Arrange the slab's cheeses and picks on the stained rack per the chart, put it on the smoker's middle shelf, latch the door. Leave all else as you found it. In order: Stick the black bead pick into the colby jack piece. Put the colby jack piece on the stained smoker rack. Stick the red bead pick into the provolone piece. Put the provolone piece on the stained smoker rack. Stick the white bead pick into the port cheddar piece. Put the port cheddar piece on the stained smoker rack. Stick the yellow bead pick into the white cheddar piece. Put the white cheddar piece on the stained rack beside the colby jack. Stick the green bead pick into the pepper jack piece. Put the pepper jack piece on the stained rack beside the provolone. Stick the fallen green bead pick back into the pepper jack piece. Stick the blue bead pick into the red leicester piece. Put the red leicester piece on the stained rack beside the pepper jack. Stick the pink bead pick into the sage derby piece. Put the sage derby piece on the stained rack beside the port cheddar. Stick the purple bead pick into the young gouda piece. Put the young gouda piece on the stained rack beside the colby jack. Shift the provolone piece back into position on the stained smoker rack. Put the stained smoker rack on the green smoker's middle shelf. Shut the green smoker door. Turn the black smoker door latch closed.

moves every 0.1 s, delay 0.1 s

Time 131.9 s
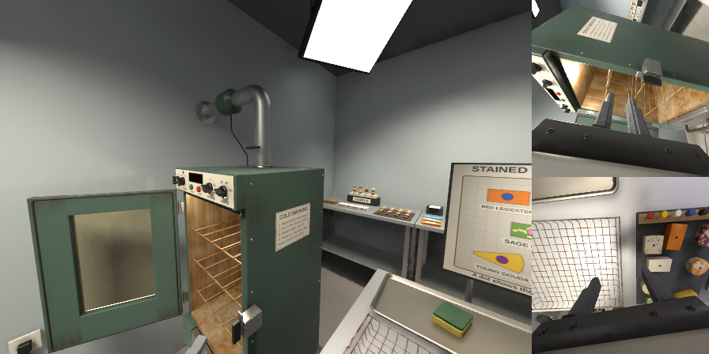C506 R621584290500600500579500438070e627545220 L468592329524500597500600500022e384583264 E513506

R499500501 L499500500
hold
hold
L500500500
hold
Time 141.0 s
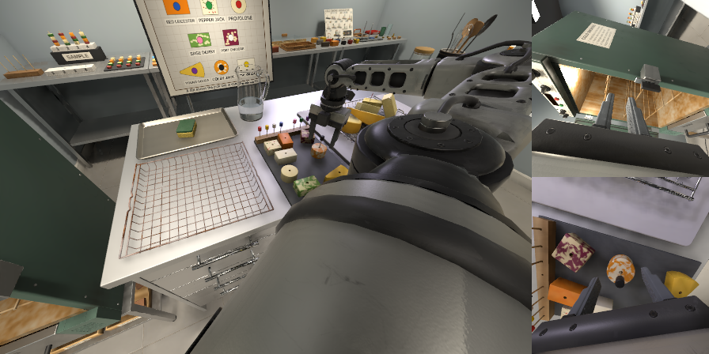C548 R548596378500600500577500436070e589526320 L392576243420500560500600500022e418566140 E446548

R500523500
R500516500500500500479
R500508500
hold
hold
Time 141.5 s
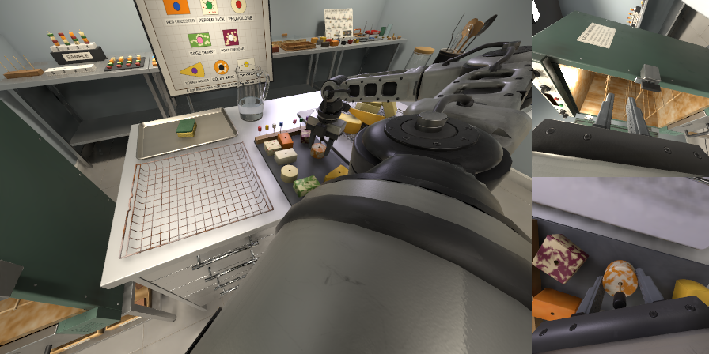C548 R548605378500600500576500435052e588526323 L392576243420500560500600500022e418566140 E446548

R500500500
R500493500e502503498
R499483499e504503495
R492469495
R482462488
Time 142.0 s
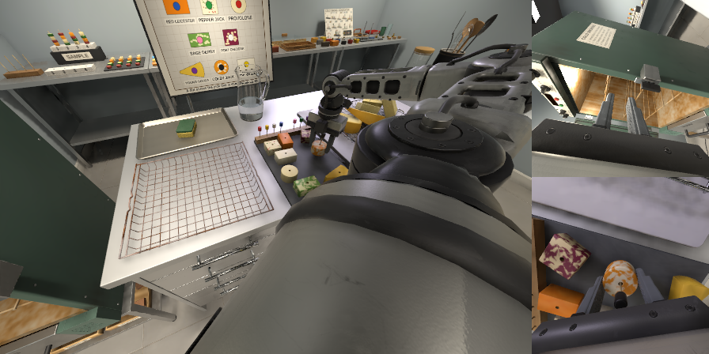C548 R547600377500600500576500435052e589527321 L392576243420500560500600500022e418566140 E446548

R467473478
R454491469
R447503464
R446506463
R446506463
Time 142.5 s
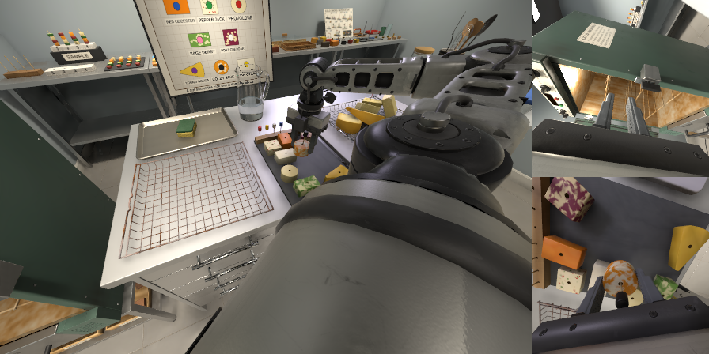C548 R526592363501600500576500435052e587526324 L392576243420500560500600500022e418567140 E446548

R446505464
R446505464
R447506464
R447506464
R447505463e447509528
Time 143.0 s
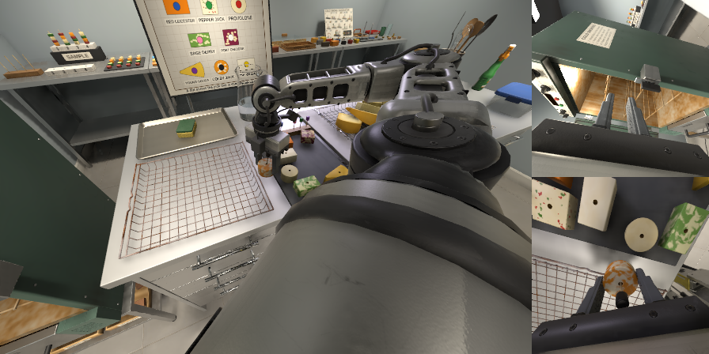C548 R497595344501600500576500435052e571530338 L392576243420500560500600500022e418567140 E446548

R446505463
R446505464
R447506464
R448506465500499501500
R452509467
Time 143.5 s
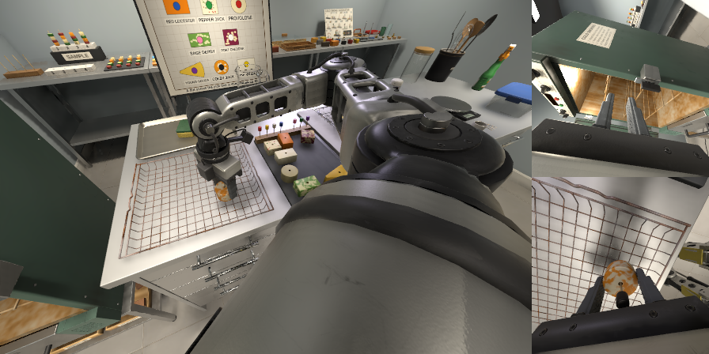C548 R468598325501600500576500435052e538536350 L392576243420500560500600500022e418567140 E446548

R460512472
R477516484e470508495
R492517494e488505497
R499513500
R500507501500500500514
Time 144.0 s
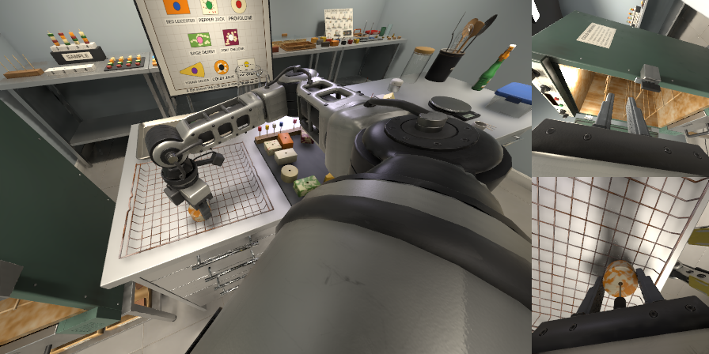C548 R454606315500600500577500436052e517541349 L392576243420500560500600500022e418566140 E446548

hold
hold
hold
R501499500
hold
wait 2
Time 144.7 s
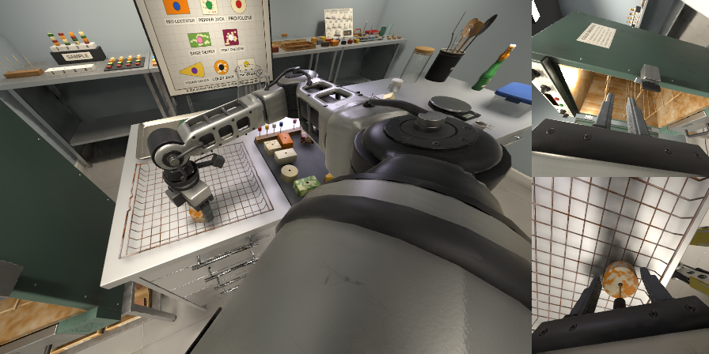C548 R454606315500600500577500436066e517541349 L392576243420500560500600500022e418566140 E446548

hold
R500493500
R500483500
R500469501
R502460505500501500464
R509466519500503500500
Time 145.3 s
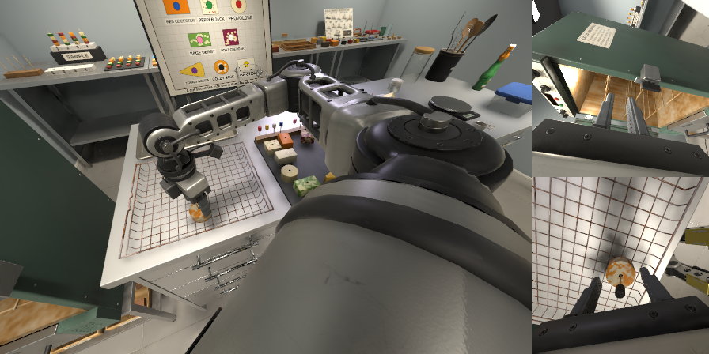C548 R454597316500600500577500436066e518539349 L392576243420500560500600500022e418566140 E446548

R516480533499506500500
R522492546499508500500
R524497553500510500500
R526499556500510500500
R526499556500510500500e534493497
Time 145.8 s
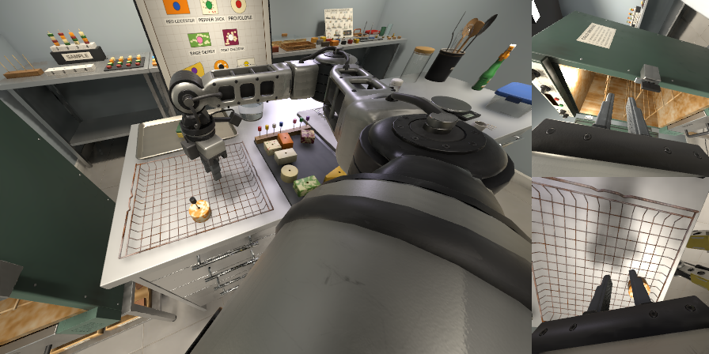C548 R464589337500600499567500426030e533534351 L392576243420500560500600500022e418566140 E446548

R527500556501510500500
R526499556501510500500
R526499556500510499500
R526499556500510499500
R526500556501510500500
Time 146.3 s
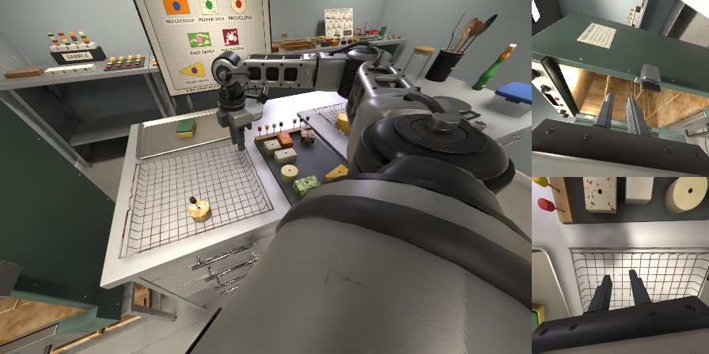C548 R479588367500600499553499415030e548532348 L392575243420500560500600500022e418566140 E446548

R526499555501509500500
R524499552501509500500
R521499546501508500500
R515500534501506500500
R509500521500504500500
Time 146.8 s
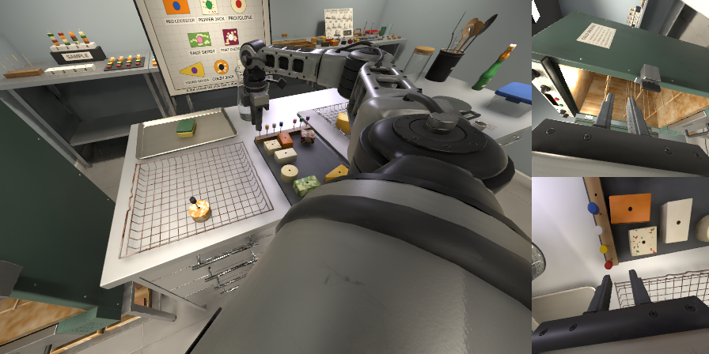C548 R492588394500600500538500407030e549532348 L392575243420500560500600500022e418566140 E446548

R504500510
hold
hold
hold
hold
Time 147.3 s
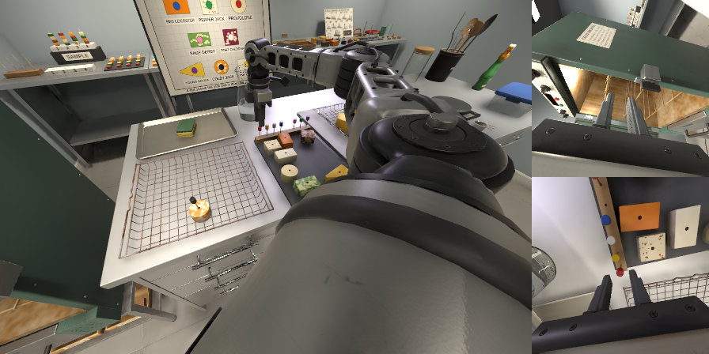C548 R494588397500600499536500407030e547532349 L392575243420500560500600500022e418566140 E446548

hold
R499499500
hold
R499500500
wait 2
R501507500501500499500
R501514500
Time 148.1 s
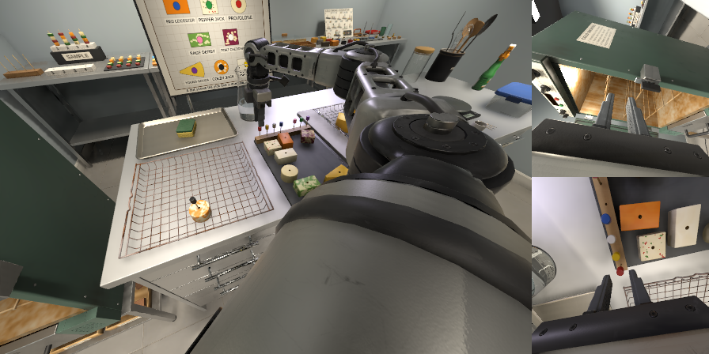C548 R493588397500600500536500407030e547532349 L392575243420500560500600500022e418566140 E446548

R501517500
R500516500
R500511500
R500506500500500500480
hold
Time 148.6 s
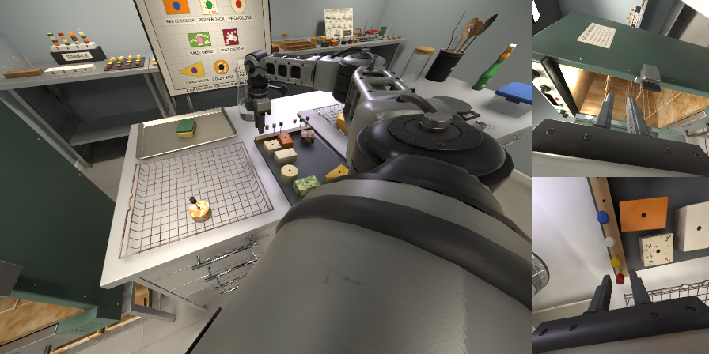C548 R494595397501600500536500407030e546534349 L392575243420500560500600500022e418566140 E446548

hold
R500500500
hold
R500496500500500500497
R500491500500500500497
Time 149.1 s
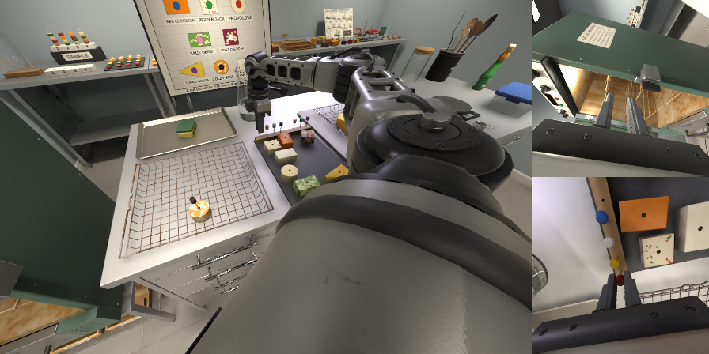C548 R494596397500600500536500407013e546534349 L392575243420500560500600500022e418566140 E446548

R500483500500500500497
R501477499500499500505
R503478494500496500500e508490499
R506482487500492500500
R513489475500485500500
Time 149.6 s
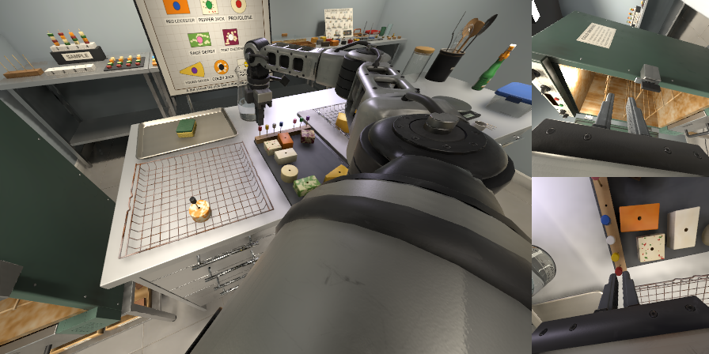C548 R494587396500600500538500408009e548531348 L392576243420500560500600500022e418566140 E446548

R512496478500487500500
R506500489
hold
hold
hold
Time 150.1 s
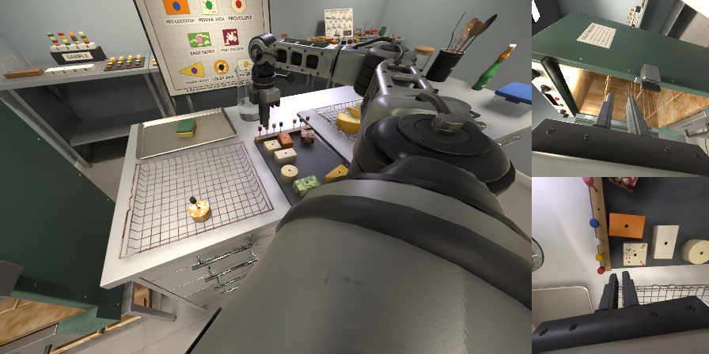C548 R498584389500600501551501414009e556530346 L392576243420500560500600500022e418566140 E446548

R499501504500502500521
R496504509500505500500
R493507515500508500500
R491508519500511500500
R493507517499510500500
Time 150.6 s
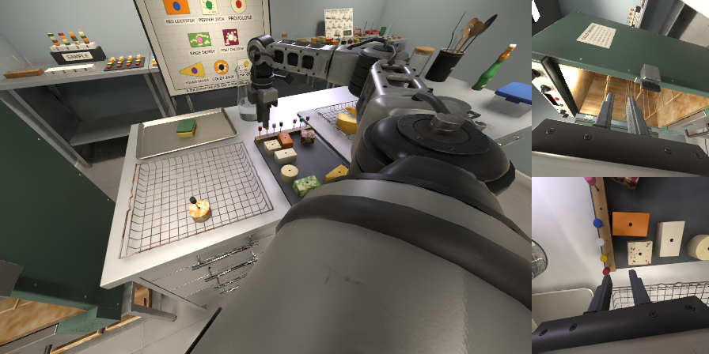C548 R496586392500600501546500411030e553531347 L392576243420500560500600500022e418566140 E446548

R495505512500506500500
R498502506500503500500
hold
hold
R499500500
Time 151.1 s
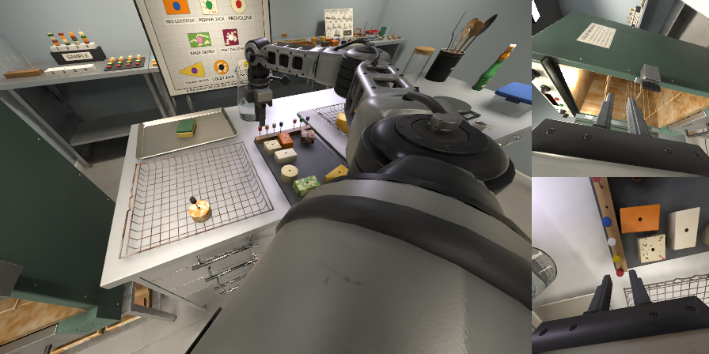C548 R494588398500600500536499407030e547531349 L392576243420500560500600500022e418566140 E446548

R500501500
R499507500501500501500
R499514501
R500517500
R500516500
R500511500
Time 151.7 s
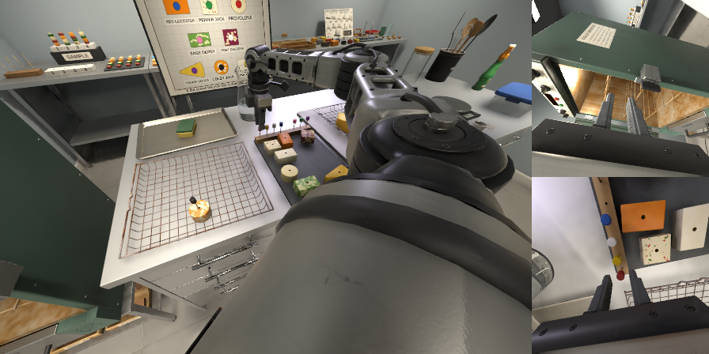C548 R494593398499600500536501407030e547533349 L392576243420500560500600500022e418566140 E446548

R500506500500500500480
hold
hold
hold
R499499501
R499496501
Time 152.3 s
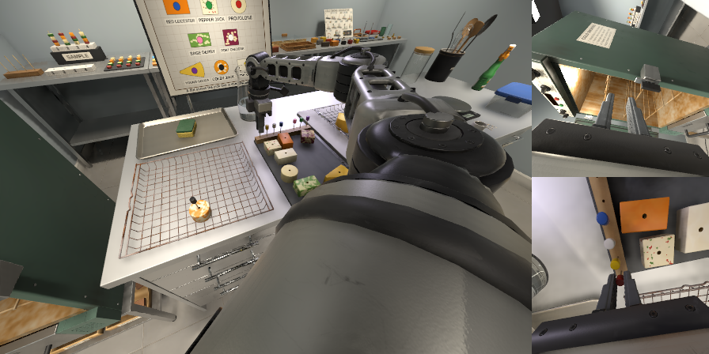C548 R494596398500600500536500407013e547534349 L392576243420500560500600500022e418566140 E446548

R499491501
R500482501
R500476500
R503477495500496500500
R507482487500491500500
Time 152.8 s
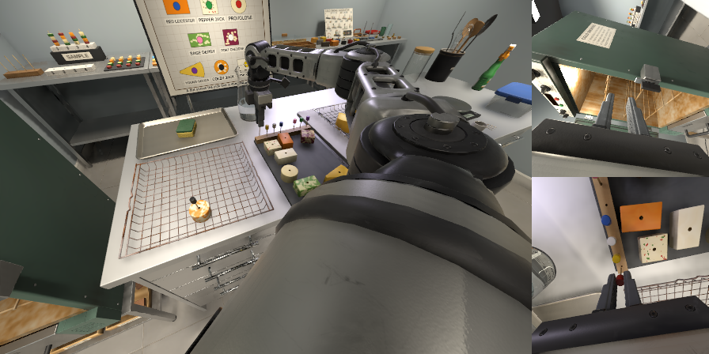C548 R494588397499600501536501407013e547532349 L392576243420500560500600500022e418566140 E446548

R513489474500485500500
R518495463500478500500
R521499457499475500500
R522499455499474500500
R522499455499473500500
